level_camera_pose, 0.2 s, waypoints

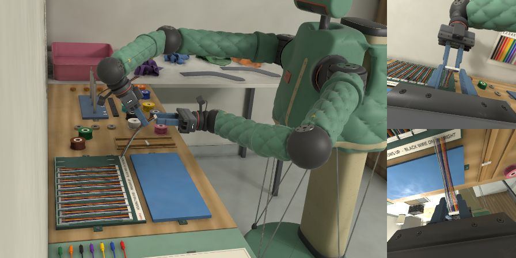R -117 599 1536, 54 83 15, -26 0 96, 26. L -68 593 1549, -96 -7 -26, -26 -1 97, 39. Base. Camera 1545, 3 37 93, 100 -9 0
R471650634554583515474500596026 L483648637404493474474499597039 B500500500

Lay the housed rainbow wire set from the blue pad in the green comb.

R471650634554583515474500596000 L484645638404493474474499596039
